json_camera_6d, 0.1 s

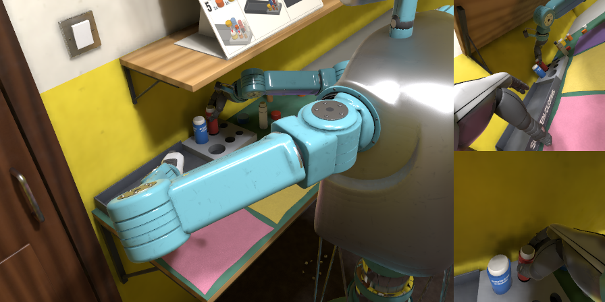R -50 -119 1356, -50 71 49, -12 -62 78, 28, tips 15 24 124, 21 67 125, 4 68 125. L -118 79 1079, 5 52 85, 12 84 -52, 96, tips 15 12 123, 21 -106 124, 4 -106 125. Base. Camera 813, -9 -80 -60
{"right": {"position": [-0.050, -0.119, 1.356], "rotation": [-0.859, -0.330, -0.392, -0.118, -0.617, 0.778], "gripper": 0.028, "thumb": [0.015, 0.024, 0.124], "index": [0.021, 0.067, 0.125], "middle": [0.004, 0.068, 0.125]}, "left": {"position": [-0.118, 0.079, 1.079], "rotation": [0.991, -0.129, 0.023, 0.122, 0.845, -0.521], "gripper": 0.096, "thumb": [0.015, 0.012, 0.123], "index": [0.021, -0.106, 0.124], "middle": [0.004, -0.106, 0.125]}, "base": [0.000, 0.000, 0.000]}

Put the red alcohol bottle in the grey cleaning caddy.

{"right": {"position": [-0.049, -0.118, 1.357], "rotation": [-0.859, -0.328, -0.393, -0.118, -0.621, 0.775], "gripper": 0.014, "thumb": [0.016, 0.036, 0.121], "index": [0.020, 0.059, 0.124], "middle": [0.004, 0.064, 0.124]}, "left": {"position": [-0.118, 0.079, 1.079], "rotation": [0.991, -0.129, 0.023, 0.122, 0.845, -0.521], "gripper": 0.096, "thumb": [0.015, 0.012, 0.123], "index": [0.021, -0.106, 0.124], "middle": [0.004, -0.106, 0.125]}, "base": [0.000, 0.000, 0.000]}
